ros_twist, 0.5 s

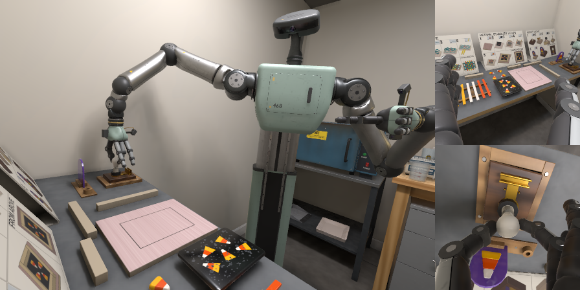R 238 -711 98, 1 0 -100, 33 94 0, 25, tips 0 -22 144, 23 79 145, 0 21 146, -23 84 143. L 424 137 346, 47 -88 -7, -88 -47 -5, 126, tips 0 76 145, 23 -74 147, 0 -74 147, -23 -74 147. Base. Camera 1000 -162 338, -98 -14 -17, -16 98 8

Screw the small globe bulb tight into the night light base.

right_twist: {linear: {x: 0.001, y: 0.001, z: -0.001}, angular: {x: 0.03, y: 0.01, z: -2.07}}
right_gripper: {position: 0.010}
right_thumb: {thumb_x: 0.000, thumb_y: 0.000, thumb_z: 0.000}
right_index: {index_x: 0.000, index_y: 0.000, index_z: 0.000}
right_middle: {middle_x: 0.000, middle_y: 0.000, middle_z: 0.000}
right_ring: {ring_x: 0.000, ring_y: 0.000, ring_z: 0.000}
left_twist: {linear: {x: 0.000, y: 0.000, z: 0.000}, angular: {x: 0.00, y: 0.00, z: 0.00}}
left_gripper: {position: 0.126}
left_thumb: {thumb_x: 0.000, thumb_y: 0.000, thumb_z: 0.000}
left_index: {index_x: 0.000, index_y: 0.000, index_z: 0.000}
left_middle: {middle_x: 0.000, middle_y: 0.000, middle_z: 0.000}
left_ring: {ring_x: 0.000, ring_y: 0.000, ring_z: 0.000}
cmd_vel: {linear: {x: 0.000, y: 0.000}, angular: {z: 0.000}}
